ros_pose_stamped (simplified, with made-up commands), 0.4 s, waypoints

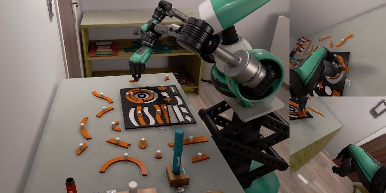R 419 -378 115, 0 0 -100, 96 27 0, 15, tips 15 25 124, 15 68 125, 6 44 74, -9 40 65, -21 39 59. L 517 -55 70, -1 0 -100, -77 -64 1, 0, tips 15 -36 125, 16 -57 126, 7 -45 64, -10 -42 58, -22 -41 52. Base. Camera 628 999 550, -12 -87 -48, -99 14 0
right_pose: {position: {x: 0.4186, y: -0.3781, z: 0.1148}, orientation: {x: -0.606, y: -0.795, z: 0.000, w: 0.000}}
right_gripper: {position: 0.0155}
right_thumb: {thumb_x: 0.0149, thumb_y: 0.0254, thumb_z: 0.1243}
right_index: {index_x: 0.0153, index_y: 0.0682, index_z: 0.1250}
right_middle: {middle_x: 0.0065, middle_y: 0.0435, middle_z: 0.0740}
right_ring: {ring_x: -0.0095, ring_y: 0.0397, ring_z: 0.0655}
right_little: {little_x: -0.0210, little_y: 0.0385, little_z: 0.0591}
left_pose: {position: {x: 0.5174, y: -0.0548, z: 0.0695}, orientation: {x: 0.906, y: -0.424, z: -0.003, w: 0.004}}
left_gripper: {position: 0.0003}
left_thumb: {thumb_x: 0.0147, thumb_y: -0.0356, thumb_z: 0.1248}
left_index: {index_x: 0.0158, index_y: -0.0570, index_z: 0.1259}
left_middle: {middle_x: 0.0066, middle_y: -0.0449, middle_z: 0.0645}
left_ring: {ring_x: -0.0096, ring_y: -0.0418, ring_z: 0.0576}
left_little: {little_x: -0.0217, little_y: -0.0409, little_z: 0.0524}
base: {forward: 0.0000, left: 0.0000, turn_left: 0.000}

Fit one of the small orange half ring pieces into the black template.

right_pose: {position: {x: 0.4186, y: -0.3779, z: 0.1150}, orientation: {x: -0.606, y: -0.795, z: 0.000, w: 0.000}}
right_gripper: {position: 0.0158}
right_thumb: {thumb_x: 0.0149, thumb_y: 0.0255, thumb_z: 0.1243}
right_index: {index_x: 0.0152, index_y: 0.0680, index_z: 0.1250}
right_middle: {middle_x: 0.0064, middle_y: 0.0436, middle_z: 0.0742}
right_ring: {ring_x: -0.0096, ring_y: 0.0391, ring_z: 0.0654}
right_little: {little_x: -0.0207, little_y: 0.0385, little_z: 0.0591}
left_pose: {position: {x: 0.4941, y: -0.0134, z: 0.0691}, orientation: {x: 0.973, y: -0.231, z: -0.006, w: 0.005}}
left_gripper: {position: 0.0000}
left_thumb: {thumb_x: 0.0151, thumb_y: -0.0447, thumb_z: 0.1218}
left_index: {index_x: 0.0171, index_y: -0.0479, index_z: 0.1230}
left_middle: {middle_x: 0.0066, middle_y: -0.0448, middle_z: 0.0642}
left_ring: {ring_x: -0.0098, ring_y: -0.0413, ring_z: 0.0578}
left_little: {little_x: -0.0214, little_y: -0.0409, little_z: 0.0523}
base: {forward: 0.0001, left: -0.0001, turn_left: 0.000}
